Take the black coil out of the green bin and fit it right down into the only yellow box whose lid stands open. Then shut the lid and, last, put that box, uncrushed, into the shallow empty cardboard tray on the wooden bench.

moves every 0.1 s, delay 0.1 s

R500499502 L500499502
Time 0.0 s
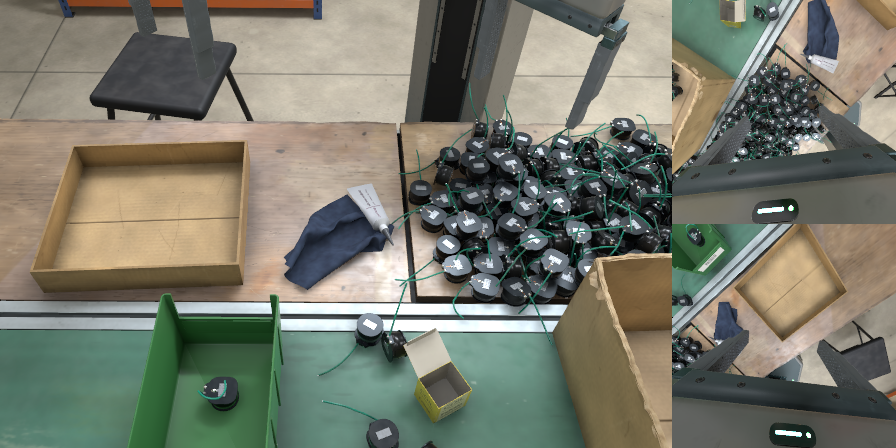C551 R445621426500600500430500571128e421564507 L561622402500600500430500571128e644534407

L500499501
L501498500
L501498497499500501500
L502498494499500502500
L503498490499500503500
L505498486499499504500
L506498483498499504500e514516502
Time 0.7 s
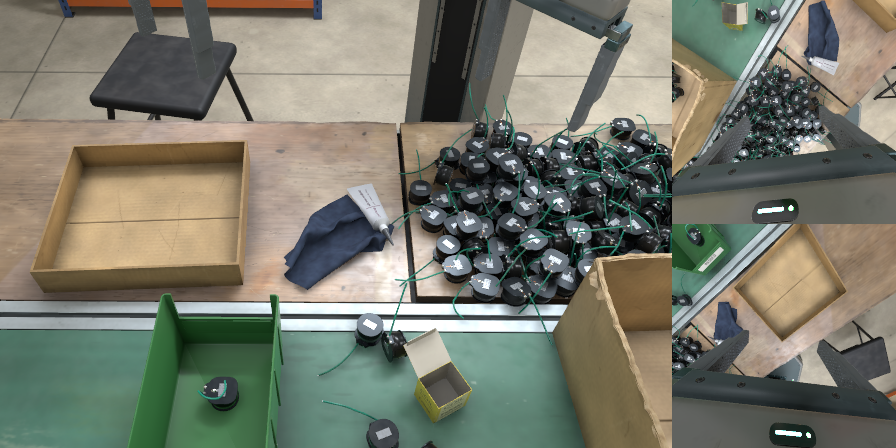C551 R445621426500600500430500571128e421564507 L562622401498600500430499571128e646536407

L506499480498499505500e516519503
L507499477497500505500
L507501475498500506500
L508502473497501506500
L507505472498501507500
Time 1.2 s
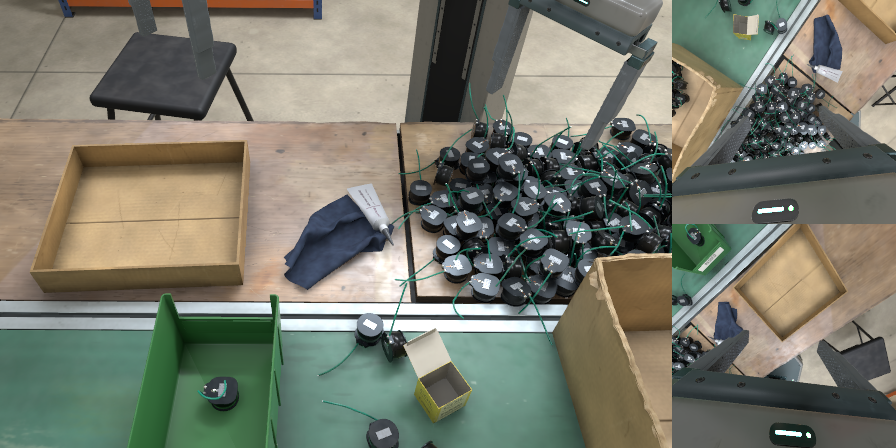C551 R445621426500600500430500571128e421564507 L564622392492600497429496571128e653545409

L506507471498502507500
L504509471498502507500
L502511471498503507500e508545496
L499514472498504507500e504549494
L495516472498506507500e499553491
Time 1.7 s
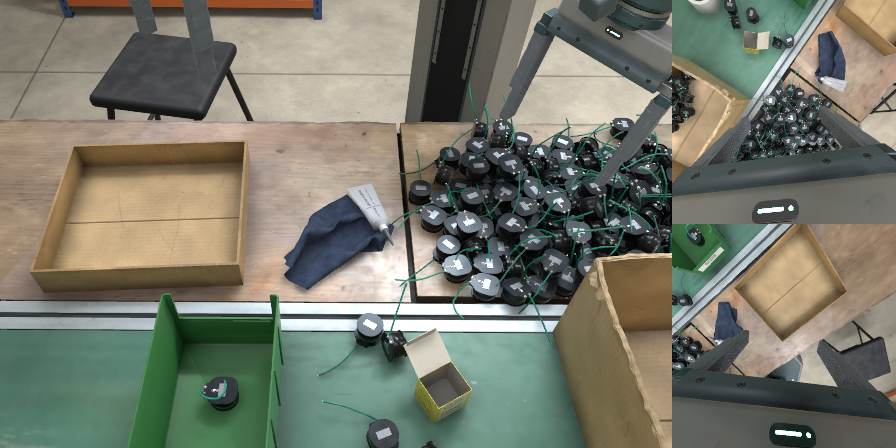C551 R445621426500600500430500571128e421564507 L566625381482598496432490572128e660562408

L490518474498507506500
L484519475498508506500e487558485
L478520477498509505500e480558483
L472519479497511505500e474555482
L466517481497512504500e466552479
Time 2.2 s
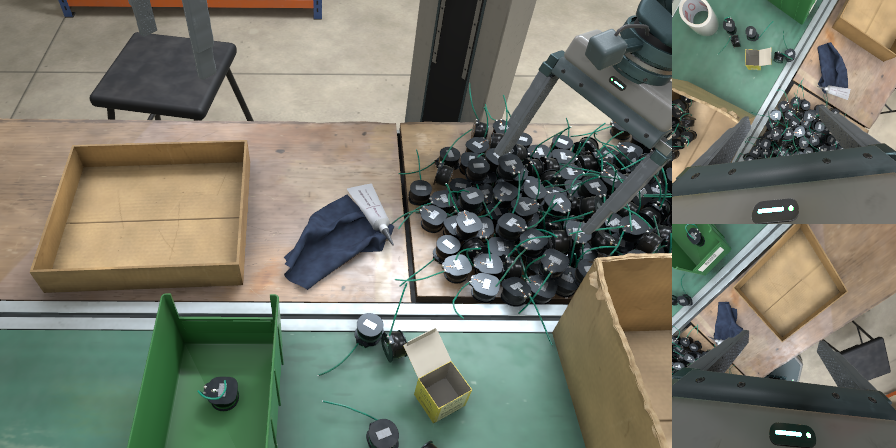C551 R445621426500600500430500571128e421564507 L562632370473596496439486578128e658581405

L461515483496514503500e460549478
L456513485496514503500e454543477
L452510487496515502500e451536477
L449507489495516501500e447530477
L447503491494516501500e444522477
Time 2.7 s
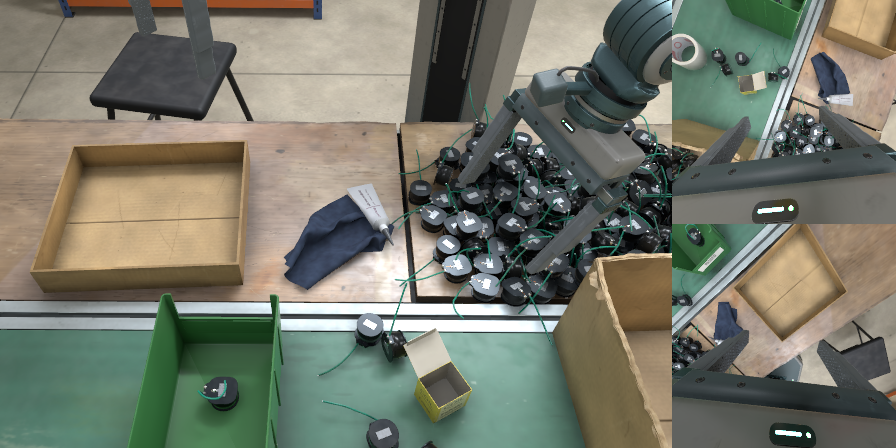C551 R445621426500600500430500571128e421564507 L547638363468595498455487588128e643599397

L446499493493516500500e445517479
L446496495493516499500e444511480
L448492497493516499500e445507482
L450490497493515498500e445501483
L453488499492514498500e449499486
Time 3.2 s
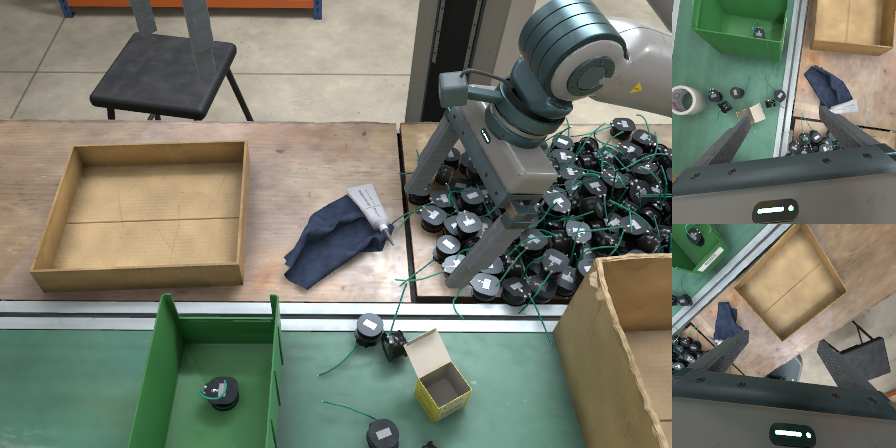C551 R445621426500600500430500571128e421564507 L527639359468595498475494597128e623605389

L456486500492513498500e453496488
L460485500492512498500e457494490
L464485501493511498500e459491491
L469486501494509498500e464491493
L474487502495508498500e470493495
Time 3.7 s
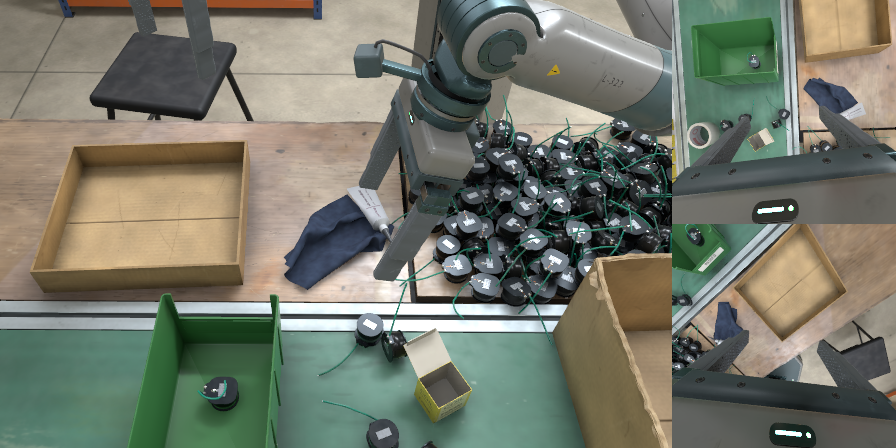C551 R445621426500600500430500571128e421564507 L510634358470595494493504600128e605604384

L480488502495506498500e475493496
L484490502496505499500e480494497
L489493502497503499500
hold
L497497502499501500500
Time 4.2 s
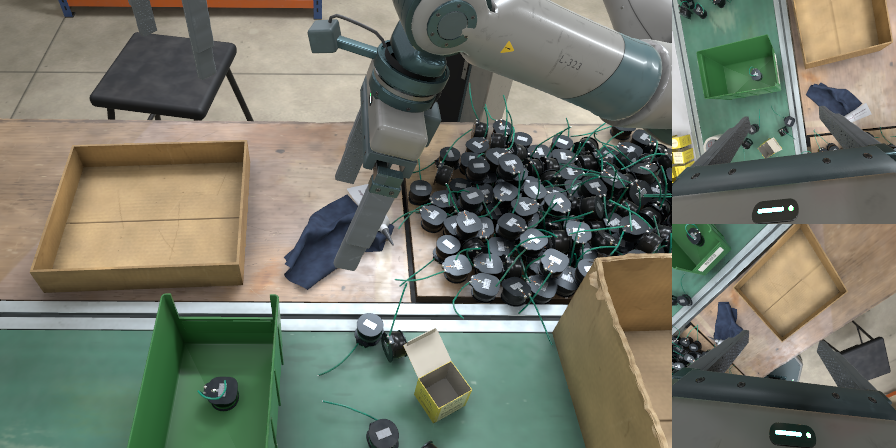C551 R445621426500600500430500571128e421564507 L502630358472596491502509600128e596601382

hold
hold
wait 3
L501498503
L501497503
hold
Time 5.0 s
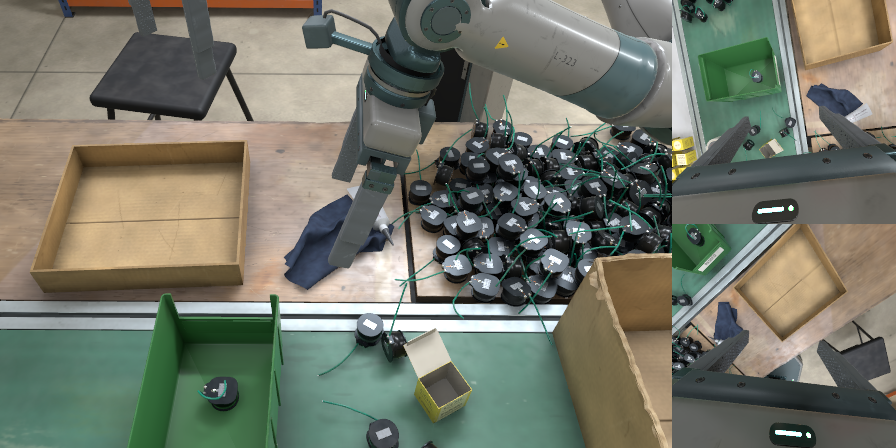C551 R445621426500600500430500571128e421564507 L501630359472596491502510599128e596600382

L500498502
hold
hold
L484506490500500500485
L469513478500500500470
L455520468
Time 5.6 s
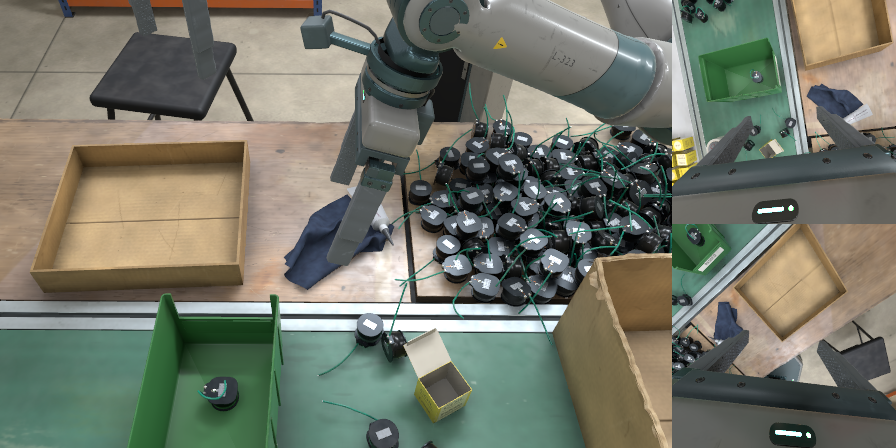C551 R445621426500600500430500571128e421564507 L500630358472596491502510599104e595600382

L450523463499500500485
L449524462499500500500
L449523462499500500484
L449523462
L449524463498500500489
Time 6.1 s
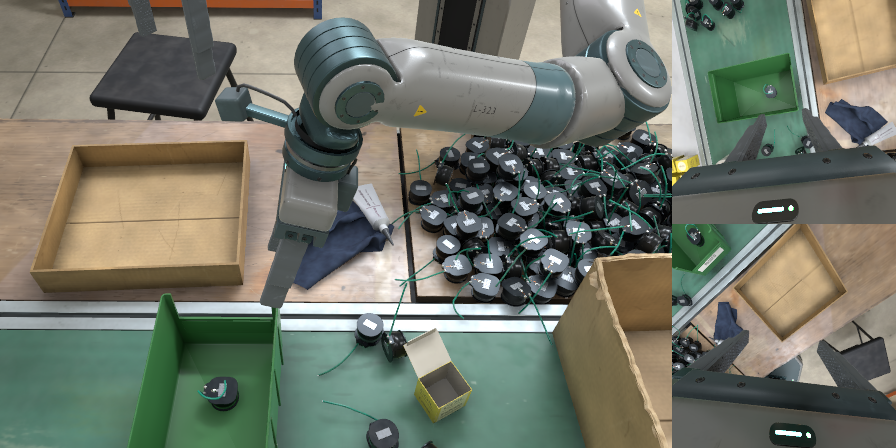C551 R445621426500600500430500571128e421564507 L481640343472596492503509600067e575601383

L452530465
L458538470498499500500
L471548479
L484553488
L494543495
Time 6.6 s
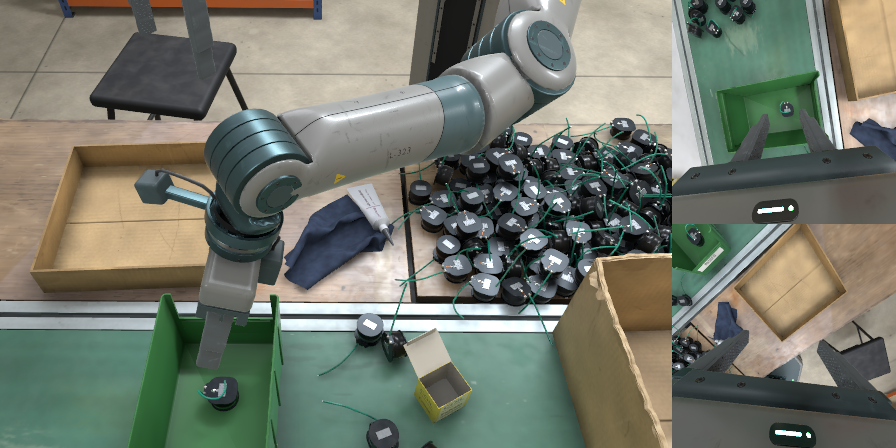C551 R445621426500600500430500571128e421564507 L464653331472596492503509600056e551599389

L499527499
hold
hold
hold
hold
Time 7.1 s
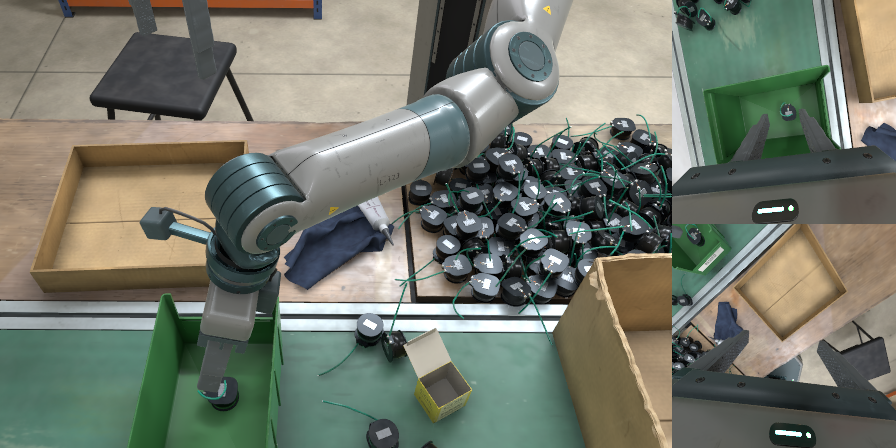C551 R445621426500600500430500571128e421564507 L463663330472596491502510599056e548603391

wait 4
L501498502
hold
hold
L502519503500498500496
L502539503500496500500
L502554504
L501556503
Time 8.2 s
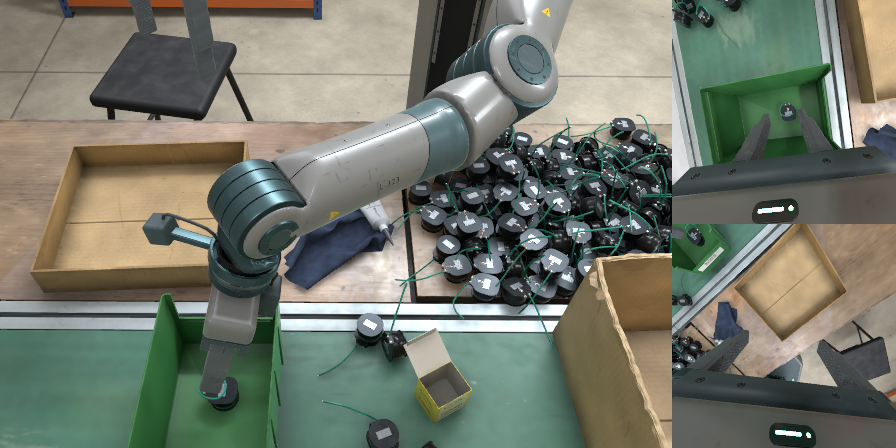C551 R445621426500600500430500571128e421564507 L464667330473596490501510599052e548606391

L501546502
L501534503
L501519503
L501509502
hold
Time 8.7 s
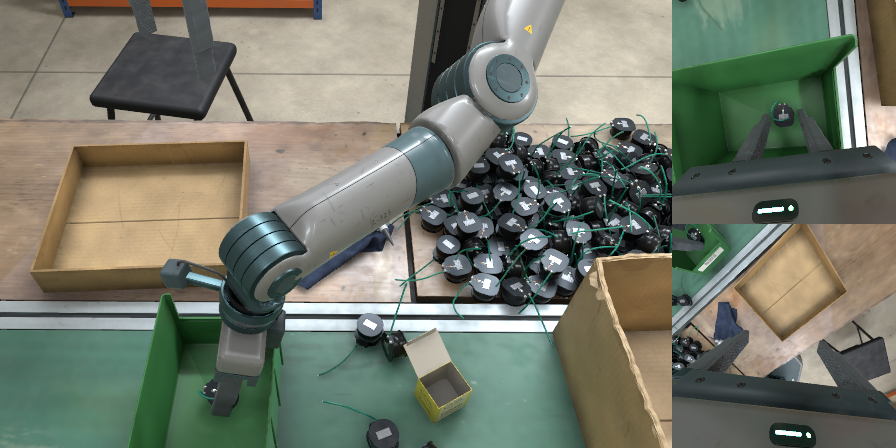C551 R445621426500600500430500571128e421564507 L464684330473596490499510600052e545613395

L501499502500500500496
hold
L501498502500500500496
L501498502499500500496
L501498502499500500496
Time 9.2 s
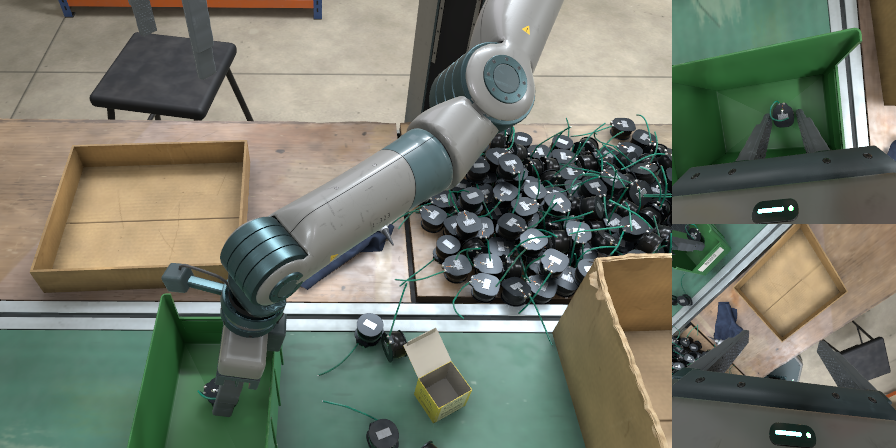C551 R445621426500600500430500571128e421564507 L464686330473596490499510600046e545613395

L501498503500500500496
L501498502500500500496
L501498502500500500496
L500498502500500500496
hold
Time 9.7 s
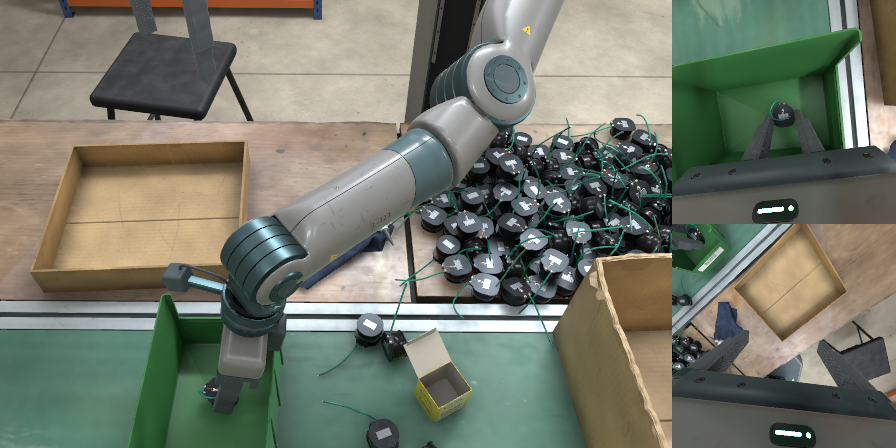C551 R445621426500600500430500571128e421564507 L464686330473596490499510599038e545613395

L501498502500500500496
L501498503
hold
L501498503500500500505
hold
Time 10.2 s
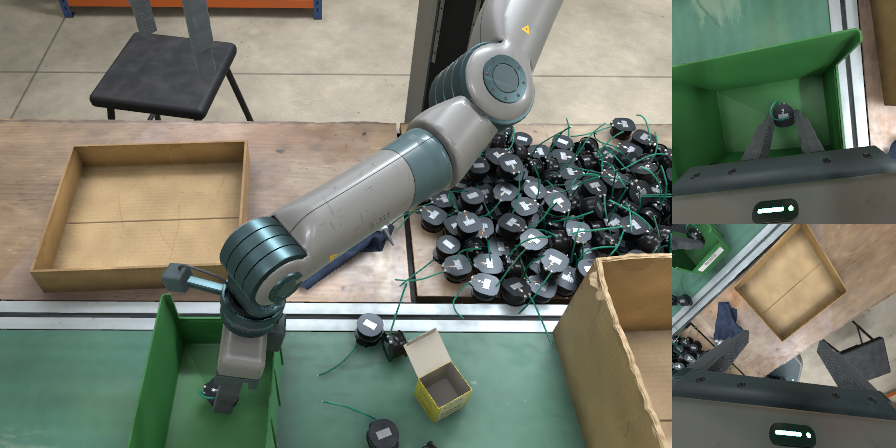C551 R445621426500600500430500571128e421564507 L464686330473596490499510599038e545613395

hold
hold
L501484502e501490498
L501468502
L501449501499497501500
L502437502500494500500
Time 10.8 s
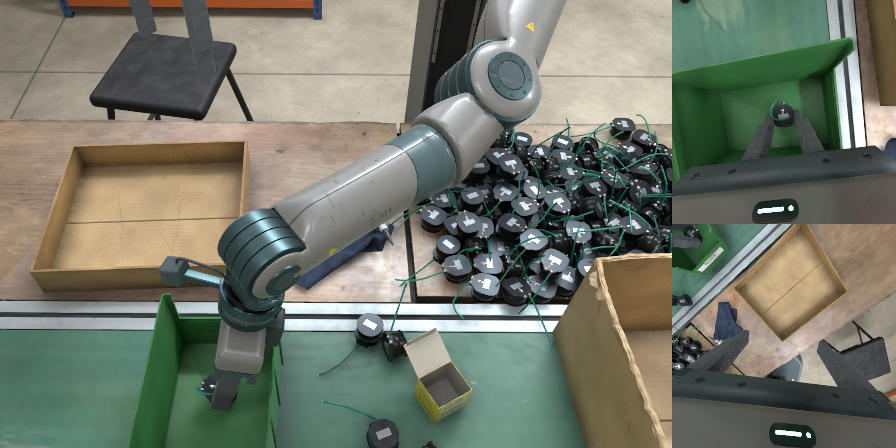C551 R445621426500600500430500571128e421564507 L464681330473596490499510599038e546612394

L502429502500492500500
L506428502500491500500
L521439502500490500500
L540453502500489500500
L557471502501489500500
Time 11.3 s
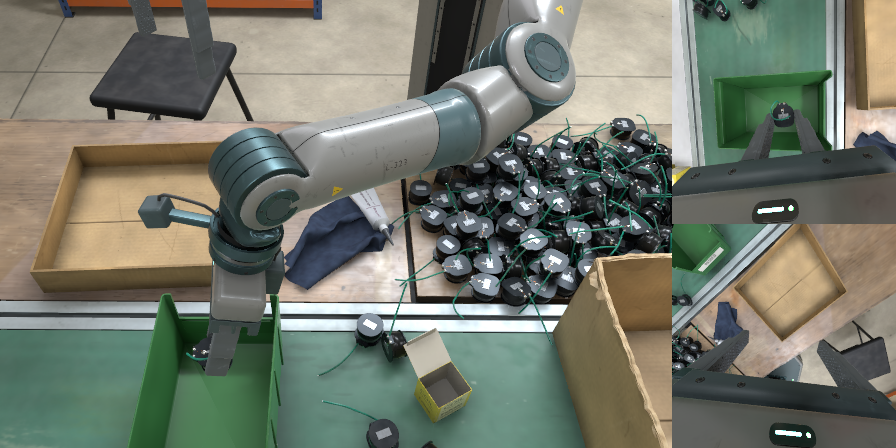C551 R445621426500600500430500571128e421564507 L466656330474596486488511599038e552603389

L567485502501490500500
L572494502501490500500e569509489
L574498502501490500500
L574499503500491500500
L574499503501491500500
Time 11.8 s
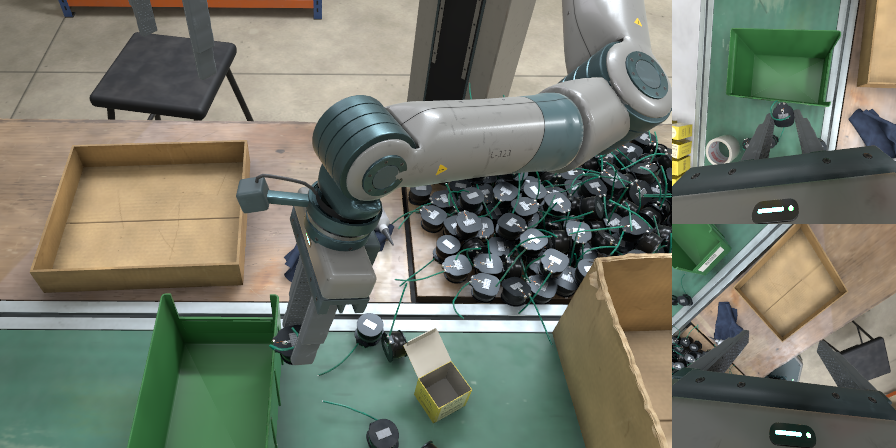C551 R445621426500600500430500571128e421564507 L492651330476595483474511596038e578605383

L574499503501491500500
L575499502501491499500
L575500503500491499500
L573502502500491499500
L563512503500491500500
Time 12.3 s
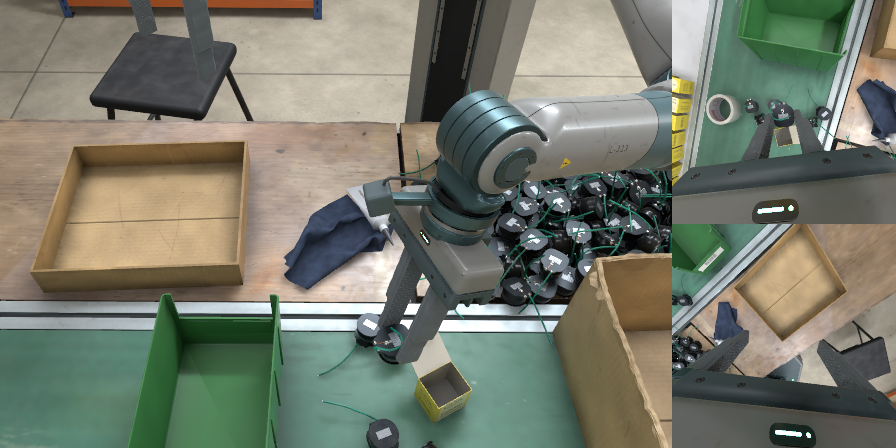C551 R445621426500600500430500571128e421564507 L520651330478596480462511592038e605606384

L549524502500491500500
L531537502500492500500
L516542501500494500500
L506534501500496500500
L502521501
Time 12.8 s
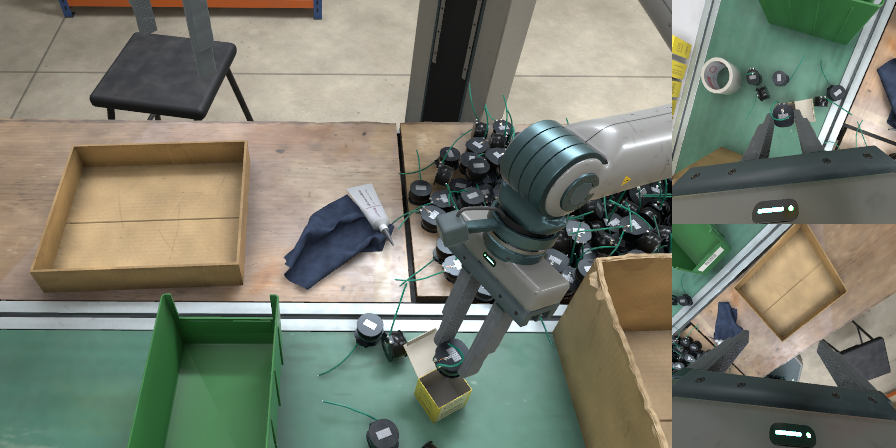C551 R445621426500600500430500571128e421564507 L536663331480596478453510588038e622607389

hold
hold
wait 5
L499498501
hold
hold
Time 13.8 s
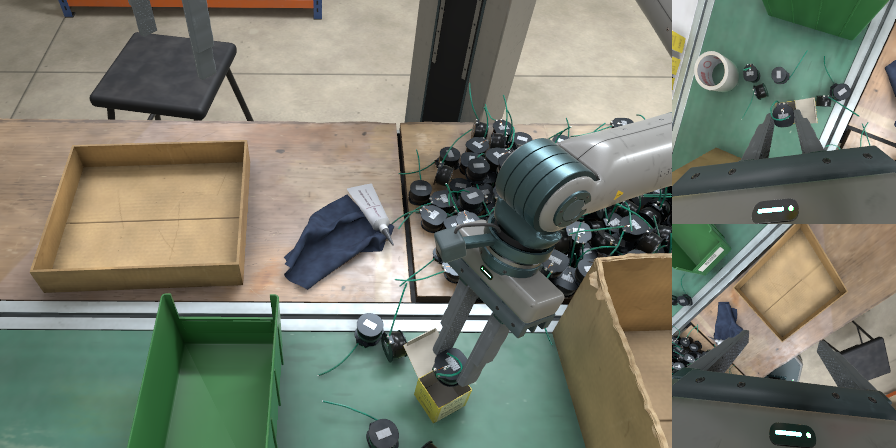C551 R445621426500600500430500571128e421564507 L536667331480596478452510587038e622609389

hold
hold
L500507501
L501515501
L501519501e498505501
L501518501
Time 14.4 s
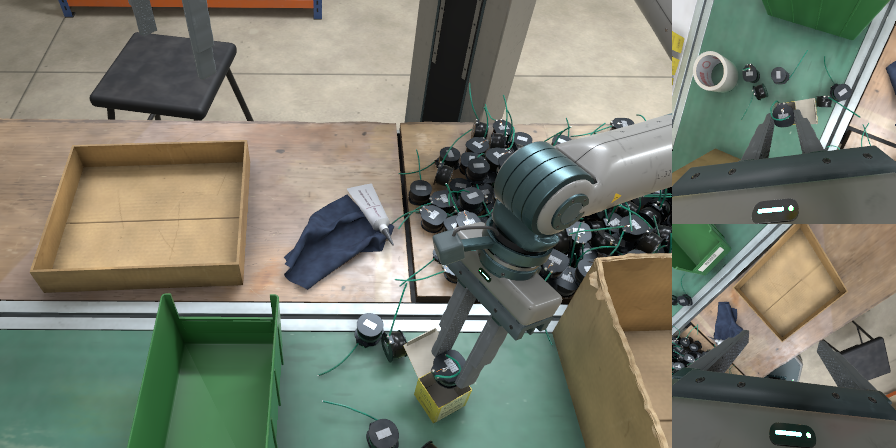C551 R445621426500600500430500571128e421564507 L536668330480596478452510587038e622610390

L501515501
L500513501500500500510
L500509502500500500505
hold
hold
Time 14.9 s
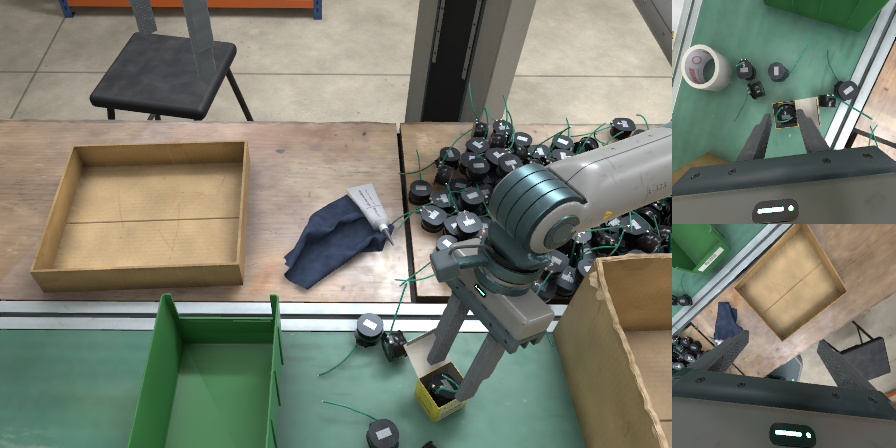C551 R445621426500600500430500571128e421564507 L536675330480596478452510587043e622612390

L501501501
hold
hold
L498485504501500498500
L495471508503500496503
L490470516508500493500
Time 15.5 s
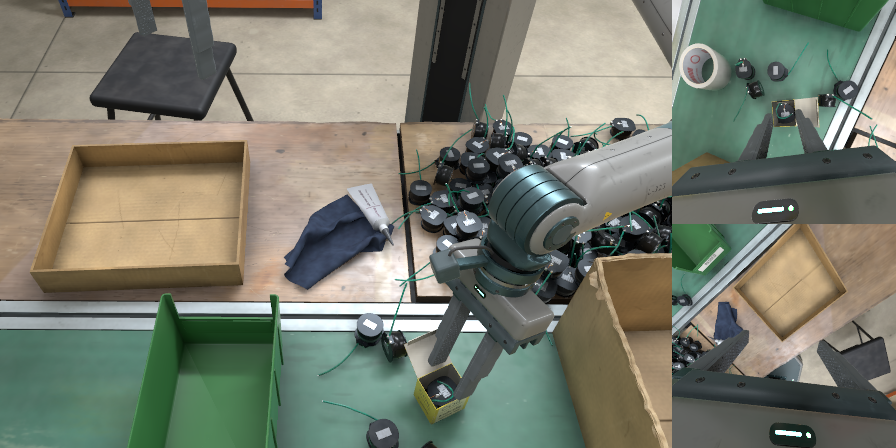C551 R445621426500600500430500571128e421564507 L536674331481596479452510587043e622612390

L486479523512500489500
L483492529516500486500
L482498530517500485500
L486499523513500488500
L492498515
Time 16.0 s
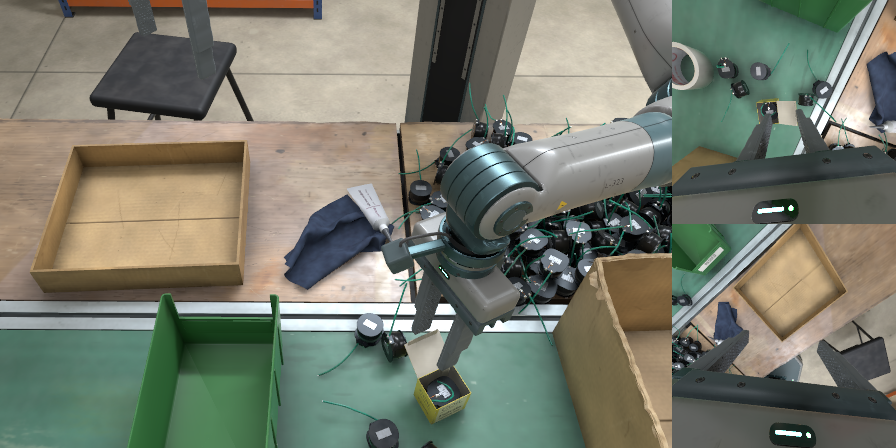C551 R445621426500600500430500571128e421564507 L530668339495600496453502588046e608610386

hold
hold
hold
hold
L502516500500503500500
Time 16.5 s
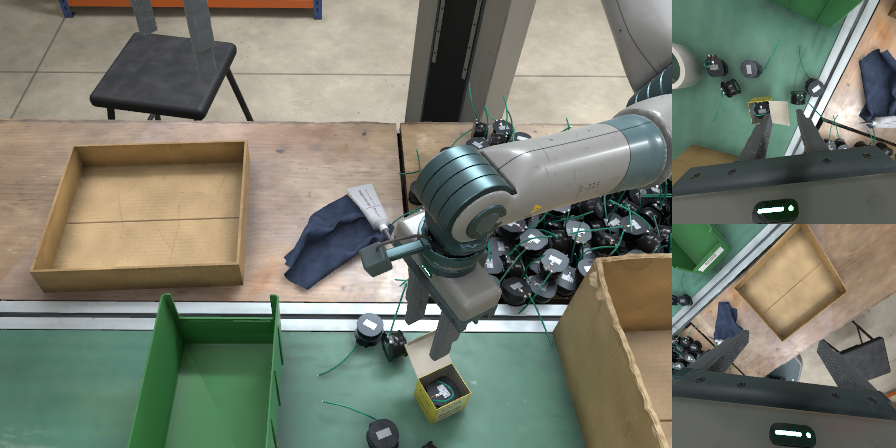C551 R445621426500600500430500571128e421564507 L529668341500600500453500588046e602610385

L504531498500505500500
L505532497500505500500
L505520495
L504505495
L503495494
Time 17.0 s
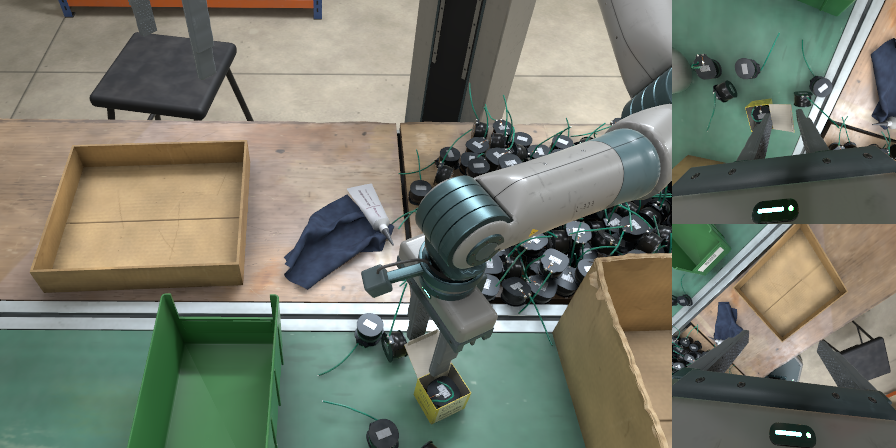C551 R445621426500600500430500571128e421564507 L530677340500600500457500590046e602613386

L503488494
L504485492
L506484490501500500500
L507485487502501501497
L509488484504500502500
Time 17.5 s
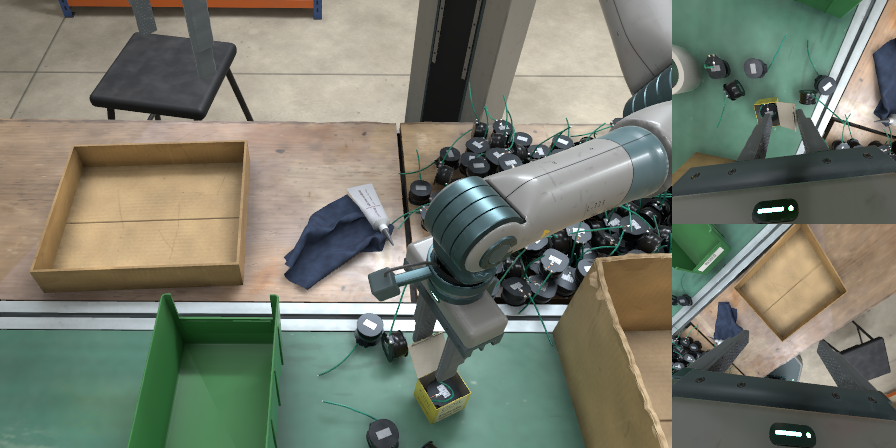C551 R445621426500600500430500571128e421564507 L532673337500600501457499590046e602612386

L510493481506500503500
L510502480508500504500
L509508481510500505497
L508512484510500505500
L506513489510500505500
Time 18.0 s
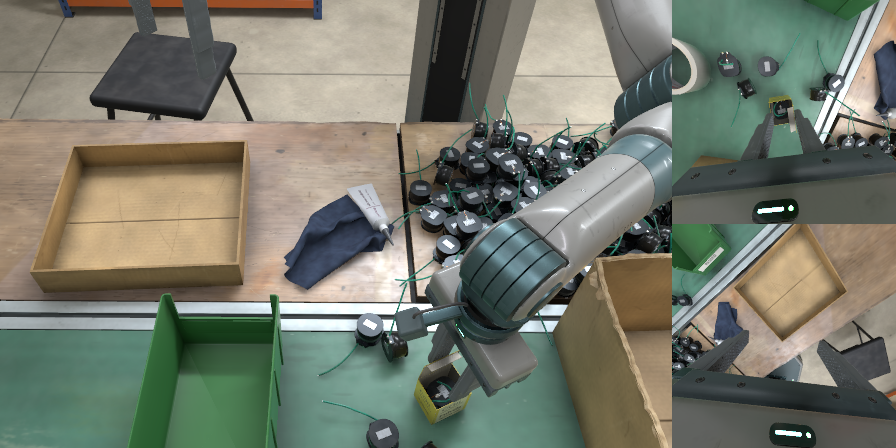C551 R445621426500600500430500571128e421564507 L535673329495599511458488590040e598610384

L504510494507500504500
L502507498504500502500
L501504500
hold
hold
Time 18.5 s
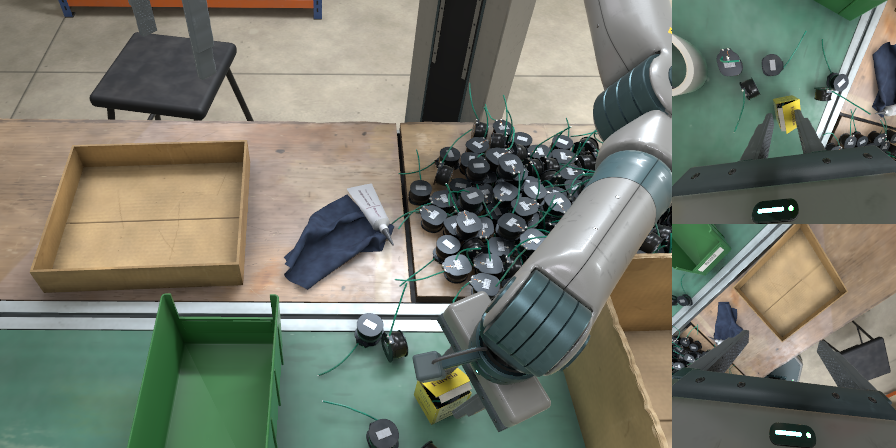C551 R445621426500600500430500571128e421564507 L536677326491598519458479588040e591610384

hold
hold
L500499502
hold
L501499503
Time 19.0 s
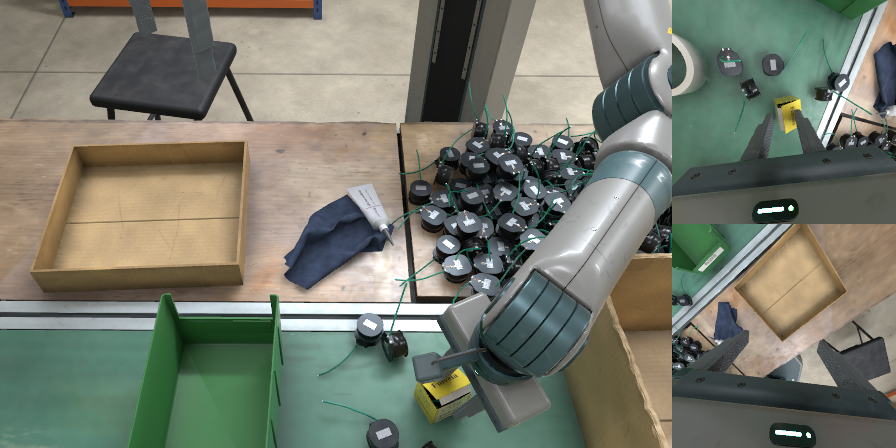C551 R445621426500600500430500571128e421564507 L536677326491598519458479588040e591610384

hold
hold
hold
hold
L500498502500500500497
L500498503
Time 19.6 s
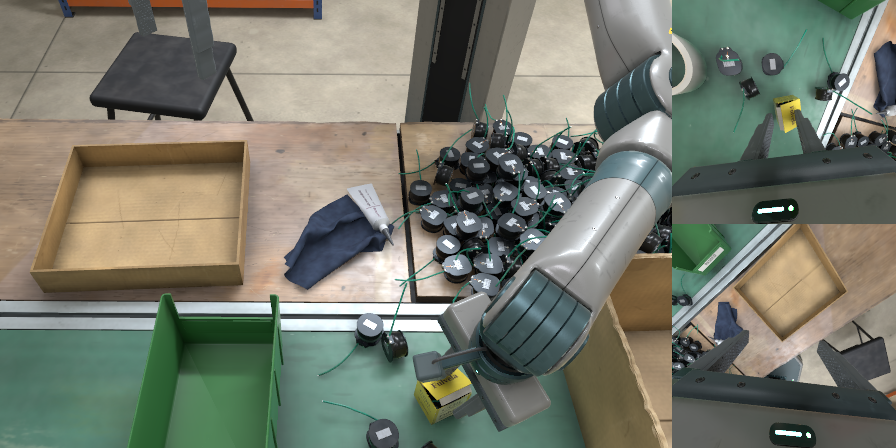C551 R445621426500600500430500571128e421564507 L537677327491598519458479588040e592610384

L499499504500500500497
L499499504
L499499504500500500497
L499498504
L499498504500500500497
